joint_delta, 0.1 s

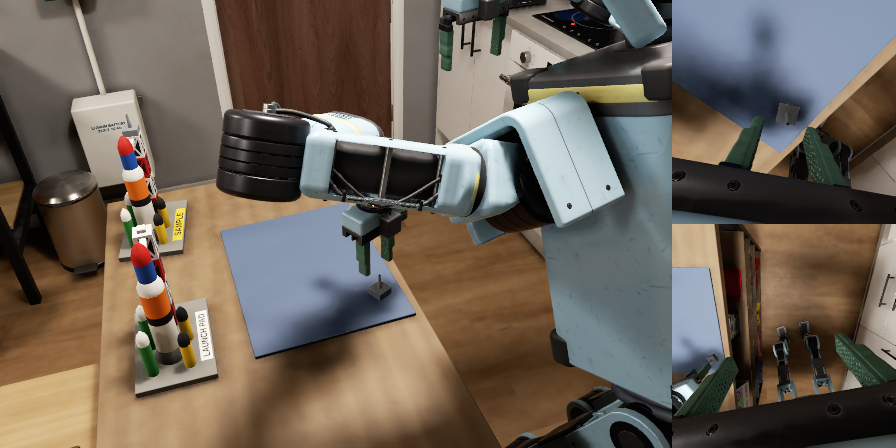R joints 122 8 -67 87 101 -115 84, 432 2 344, 0 0 -100, 0 -100 0, 110. L joints -19 115 22 142 85 -63 79, 300 314 87, 0 2 -100, 21 -98 -2, 46. Torso joints 454. Base. Camera -395 772 768, 71 -39 -58, -52 -85 -6

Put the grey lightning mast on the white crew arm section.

L483510507505489516513501 B500500500
